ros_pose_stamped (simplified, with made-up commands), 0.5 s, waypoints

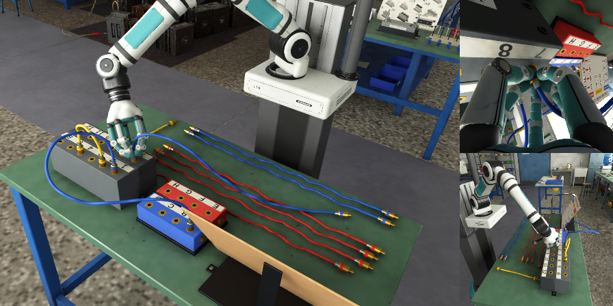R 661 -163 138, 28 55 -79, 40 68 62, 10, tips 0 -19 143, 14 -5 147, 7 8 144, -6 8 145, -13 -5 146. Base. Camera 1290 561 798, -69 -44 -57, -57 82 6
pose: {position: {x: 0.6608, y: -0.1627, z: 0.1380}, orientation: {x: 0.242, y: 0.913, z: 0.320, w: 0.067}}
gripper: {position: 0.0102}
thumb: {thumb_x: 0.0000, thumb_y: -0.0194, thumb_z: 0.1426}
index: {index_x: 0.0136, index_y: -0.0047, index_z: 0.1466}
middle: {middle_x: 0.0067, middle_y: 0.0076, middle_z: 0.1444}
ring: {ring_x: -0.0062, ring_y: 0.0075, ring_z: 0.1446}
little: {little_x: -0.0132, little_y: -0.0047, little_z: 0.1457}
base: {forward: 0.0000, left: 0.0000, turn_left: 0.000}

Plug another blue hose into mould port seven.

pose: {position: {x: 0.6615, y: -0.1628, z: 0.1390}, orientation: {x: 0.242, y: 0.913, z: 0.322, w: 0.068}}
gripper: {position: 0.0145}
thumb: {thumb_x: 0.0000, thumb_y: -0.0214, thumb_z: 0.1422}
index: {index_x: 0.0148, index_y: -0.0048, index_z: 0.1467}
middle: {middle_x: 0.0074, middle_y: 0.0087, middle_z: 0.1445}
ring: {ring_x: -0.0068, ring_y: 0.0091, ring_z: 0.1447}
little: {little_x: -0.0154, little_y: -0.0055, little_z: 0.1457}
